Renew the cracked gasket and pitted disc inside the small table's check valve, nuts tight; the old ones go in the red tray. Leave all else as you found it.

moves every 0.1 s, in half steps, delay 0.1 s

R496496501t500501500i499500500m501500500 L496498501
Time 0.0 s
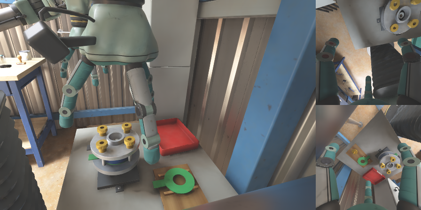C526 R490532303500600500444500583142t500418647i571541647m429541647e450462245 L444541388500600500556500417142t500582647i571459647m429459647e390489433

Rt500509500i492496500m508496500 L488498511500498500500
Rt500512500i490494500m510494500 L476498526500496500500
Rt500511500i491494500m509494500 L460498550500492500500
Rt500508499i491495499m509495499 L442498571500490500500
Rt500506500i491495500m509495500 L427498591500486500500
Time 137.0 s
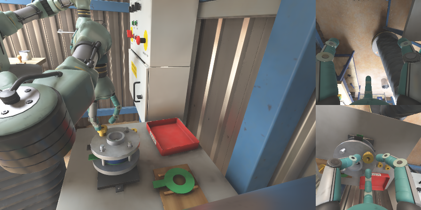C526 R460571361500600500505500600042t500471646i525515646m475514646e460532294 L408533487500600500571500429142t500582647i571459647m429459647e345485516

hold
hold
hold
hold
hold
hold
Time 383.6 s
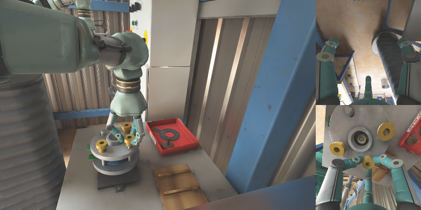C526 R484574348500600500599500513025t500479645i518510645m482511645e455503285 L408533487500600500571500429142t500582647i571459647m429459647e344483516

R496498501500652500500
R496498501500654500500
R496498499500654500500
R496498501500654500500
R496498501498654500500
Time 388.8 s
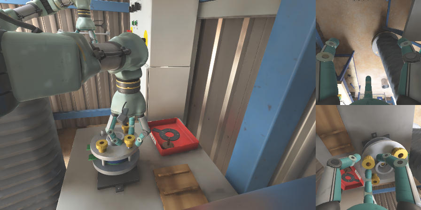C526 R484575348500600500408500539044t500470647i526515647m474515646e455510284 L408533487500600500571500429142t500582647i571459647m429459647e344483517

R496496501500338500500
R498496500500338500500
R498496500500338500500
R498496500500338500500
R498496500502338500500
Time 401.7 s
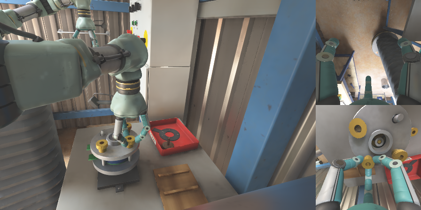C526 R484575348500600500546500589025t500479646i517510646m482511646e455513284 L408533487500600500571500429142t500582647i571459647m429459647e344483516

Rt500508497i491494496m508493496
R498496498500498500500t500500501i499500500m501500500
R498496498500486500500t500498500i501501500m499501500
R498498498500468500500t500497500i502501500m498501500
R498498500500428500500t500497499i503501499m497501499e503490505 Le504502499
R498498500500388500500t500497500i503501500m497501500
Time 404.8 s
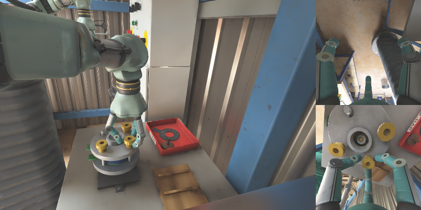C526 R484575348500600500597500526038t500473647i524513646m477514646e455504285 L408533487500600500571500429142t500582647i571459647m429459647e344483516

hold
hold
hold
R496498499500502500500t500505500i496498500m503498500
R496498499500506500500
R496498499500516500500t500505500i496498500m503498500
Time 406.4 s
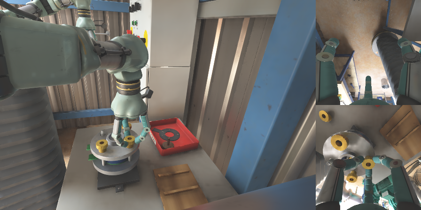C526 R484576348500600500535500406025t500480646i518510646m482512646e455506285 L408533487500600500571500429142t500582647i571459647m429459647e344483516

R496496501500662500500
R496496501498662500500i483491491
R496496501500662500500
R496496501500662500500
R496496501500662500500
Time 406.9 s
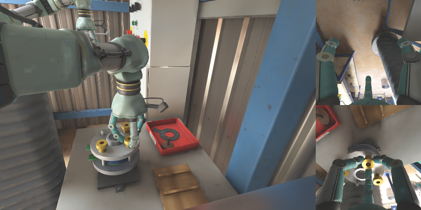C526 R485576348500600500431500428025t500480646i518510646m482511646e455508284 L408533487500600500571500429142t500582647i571459647m429459647e344483516

R496496501498662500500e506506507
R496496501498664500500
R497496503500664500500
R497496503500662500500
R496496501500662500500e503504505
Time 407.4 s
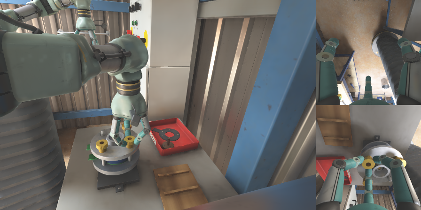C526 R484576348500600500405500531025t500480646i518510646m482511646e455510284 L408533487500600500571500429142t500582647i571459647m429459647e344483516

R498496500500662500500
R498494502500662500500
R498496502500662500500
R498496502500662500500i484490491m516487491
R498496500500654500500
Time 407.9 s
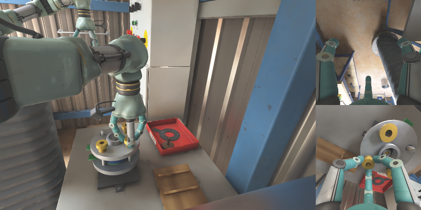C526 R484576348500600500486500599025t500480646i518510646m482511646e455511284 L408533487500600500571500429142t500582647i571459647m429459647e344483516

R498494500500614500500
hold
hold
hold
hold
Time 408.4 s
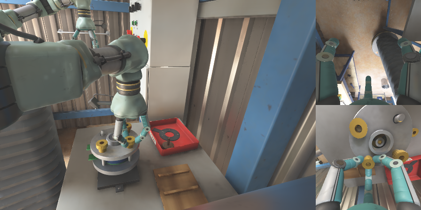C526 R484576348500600500545500589025t500480646i518510646m482511646e455513284 L408533487500600500571500429142t500582647i571459647m429459647e344483516

hold
Rt500508497i491495496m508493496
R498496500500498498500t500499500i499500500m501500500
R498496500500488498500t500499500i501501500m499501500
R498496500500468500500t500498500i502501500m498501500e503492505 Le504500499
R498496500500430500500t500497499i503502499m497502499
R498496500500392500500
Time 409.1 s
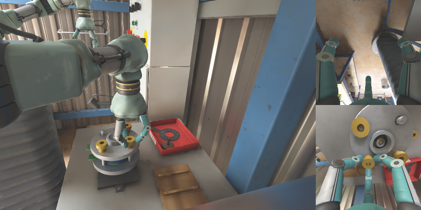C526 R484576348500600500537500593030t500477647i520511646m480512646e455513284 L408533487500600500571500429142t500582647i571459647m429459647e344483516

R498496500500364500500t500497500i502501500m498501500
R496496501500350500500i502501501m498500501
R496496501500346500500m498500501
R496498501500346500500t500499500e503488505
R496498499500344500500i501501500
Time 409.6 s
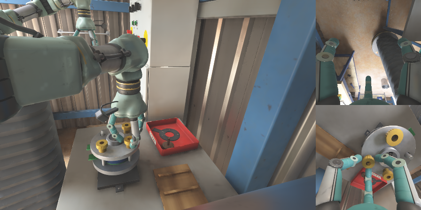C526 R484575348500600500446500584037t500474646i523513646m477513646e455511284 L408533487500600500571500429142t500582647i571459647m429459647e344483516

R498496500500344500500
R498498500500344500500
R498498500500346500500
R498498500500346500500
R498496500500344500500e503488505
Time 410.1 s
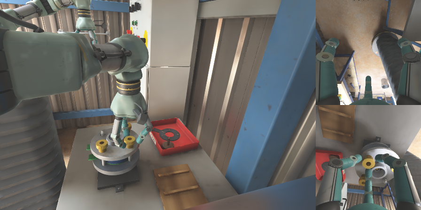C526 R484576348500600500400500493038t500473646i524514646m477513646e455509284 L408533487500600500571500429142t500582647i571459647m429459647e344482517

R498496498500344500500
R496496501502344500500
R496496501502344500500
R496496501502344500500
R498496498500344500500e504488507
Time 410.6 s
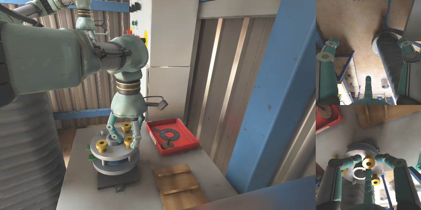C526 R484575348500600500459500409038t500473646i524514646m477513646e455508284 L408533487500600500571500429142t500582647i571459647m429459647e344482517

R498498498500346500500
R498496500500346498500
R498496500500346500500
R496496501500344500500e503486505
R498498500500344500500
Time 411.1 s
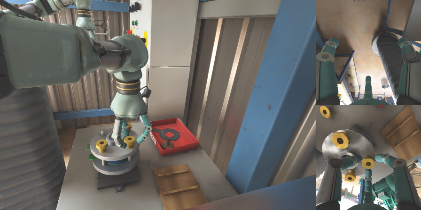C526 R484575348500600500561500421038t500473646i524514646m477513646e455506285 L408533487500600500571500429142t500582647i571459647m429459647e344483516

R498498500500344500500
R498498498500344500500
R498498498500344500500
R496498499500352500500e504488507
R496496501500392500500
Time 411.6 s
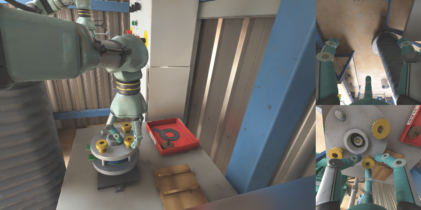C526 R484576348500600500599500516038t500473646i524514646m477513646e455504285 L408533487500600500571500429142t500582647i571459647m429459647e344483516

hold
R498496500
hold
R498498500500498500500
hold
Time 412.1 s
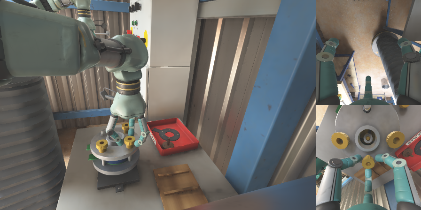C526 R484576348500600500586500551038t500473646i524514646m477513646e455503285 L408533487500600500571500429142t500582647i571459647m429459647e344483516

hold
R498496500500502500500t500504500i496498500m504498500
R498496500500506500500
R498496500500516500500i496498500m504498500
R496498499500532500500t500504500i496498500m504497500
R496498499500570500500t500499500i496498500m504498500
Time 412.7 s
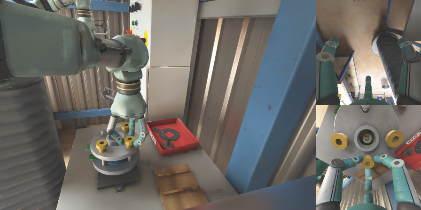C526 R484576348500600500589500546031t500476646i520512646m480512647e455503285 L408533487500600500571500429142t500582647i571459647m429459647e344483516

R496498499500608500500t500501500i498498499m503498499
R498498500500638500500t500506497i492495496m509494495
R496498499500652500500t500512495i486492492m515490491e503506503
R496496501500656500500t500514494i482491490m518488489
R496496501500658498500m517488490
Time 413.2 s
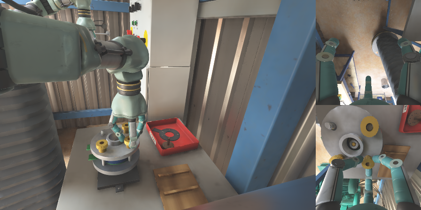C526 R485576348500600500595500469026t500478646i518509646m483512646e455505285 L408533487500600500571500429142t500582647i571459647m429459647e344483516

R496494501500658498500
R496494501500658500500
R496494501500658500500i482492491
R496496501500658500500e503502503
R496494501500658500500t500511495i484493492m514489491
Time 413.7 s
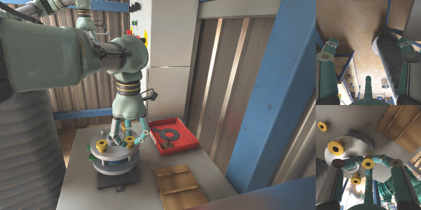C526 R484576348500600500516500401025t500479646i518509645m483512646e455507284 L408533487500600500571500429142t500582647i571459647m429459647e344483516

R496494501500660500500t500509496i486495493m513490493
R498494502500660500500t500511495i484494492m514489491
R498496502498660500500t500513495i482492491m516488491
R498496502498658500500
R498494502500658500500i482492491m516488490
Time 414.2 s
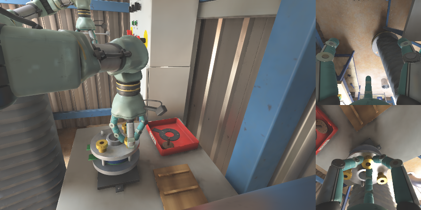C526 R484576348499600500419500441025t500479646i518509645m483512646e455508284 L408533487500600500571500429142t500582647i571459647m429459647e344483516

R498494500500658498500
R498496500500658498500e503502505
R498496500500658500500
R498496500500658500500
R498496500500660500500
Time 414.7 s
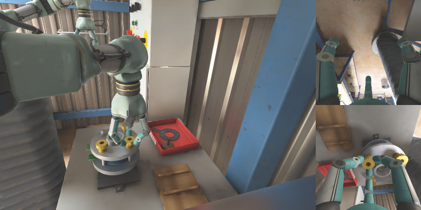C526 R484576348500600500410500544025t500479646i518510646m483512646e455510284 L408533487500600500571500429142t500582647i571459647m429459647e344483516

R498496500500660500500
R498494500500660500500
R498494500500658500500
R498494500500658500500t500510495i483495492m513488492e503504505
R498496500500652500500t500512494i481495491m513486492
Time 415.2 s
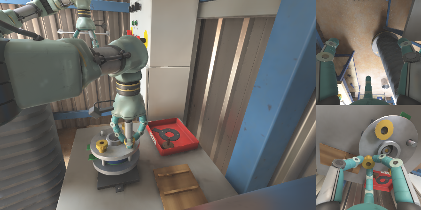C526 R484576348500600500498500600025t500479646i519508646m485513646e455512284 L408533487500600500571500429142t500582647i571459647m429459647e344483516

R496496501500612500500i479496490m513485491
Ri478499490m511482491
Ri478503491m509478491
R500494500t500512494i478506492m508476491
hold
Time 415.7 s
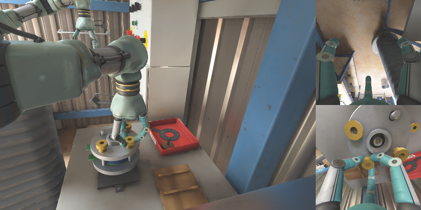C526 R484576348500600500554500584025t500479645i519503645m488518645e455513284 L408533487500600500571500429142t500582647i571459647m429459647e344483516

Ri477507492m507474491
Rt500507497i491498496m504488496
Rt500501500i502494500m500501500
Rt500500499i504495500m499502500
Rt500499499i503498499m497503500
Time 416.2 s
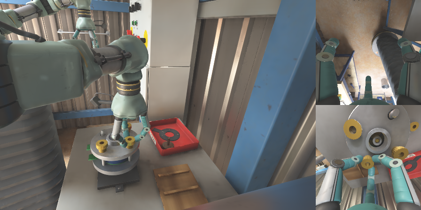C526 R484576348500600500554500584027t500476646i519507646m488517645e455513284 L408533487500600500571500429142t500582647i571459647m429459647e344483516

Rt500498499i503499499m496502500
Rt500496501i504503500m492501501
Rt500496501i504506501m491498501
Ri502507501m492496501
hold
